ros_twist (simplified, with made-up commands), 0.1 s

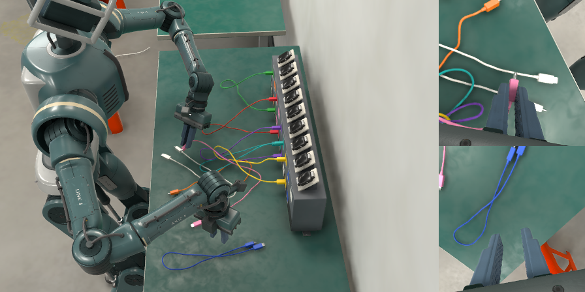R 405 -371 177, 4 6 -100, 83 -56 0, 24. L 311 68 71, -27 -37 -89, -80 60 -1, 9. Base. Camera 408 -1256 1427, 0 69 -72, 100 -3 -2

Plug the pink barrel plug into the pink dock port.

right_twist: {linear: {x: 0.000, y: 0.000, z: 0.000}, angular: {x: 0.00, y: 0.00, z: 0.00}}
right_gripper: {position: 0.024}
left_twist: {linear: {x: 0.007, y: 0.068, z: 0.125}, angular: {x: 0.05, y: 0.04, z: 0.22}}
left_gripper: {position: 0.000}
cmd_vel: {linear: {x: 0.000, y: 0.000}, angular: {z: 0.00}}
